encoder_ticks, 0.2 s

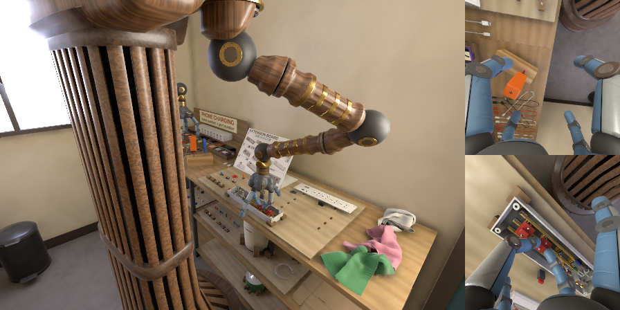R joints 54 68 -137 123 41 -69 12, 394 -177 51, 4 0 -100, 23 97 1, 18, tips 0 -19 179, 126 0 172, 0 19 180, -129 0 171. L joints 93 68 -96 120 67 -95 68, 490 503 273, 0 0 -100, -75 -66 0, 164, tips 0 94 179, 90 0 179, 0 -90 179, -90 0 179. Torso joints 510. Camera -393 -626 677, 72 58 -37, 63 -78 0
2661,2823,491,3450,2509,1266,2187,18,0,-19,179,126,0,172,0,19,180,-129,0,171,3103,2820,950,3409,2816,963,2826,164,0,94,179,90,0,179,0,-90,179,-90,0,179,510

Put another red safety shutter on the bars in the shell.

2662,2825,492,3452,2511,1265,2187,22,0,-22,179,126,0,172,0,22,180,-129,0,171,3086,2822,933,3423,2811,972,2811,149,0,87,179,79,0,179,0,-79,179,-79,0,179,509
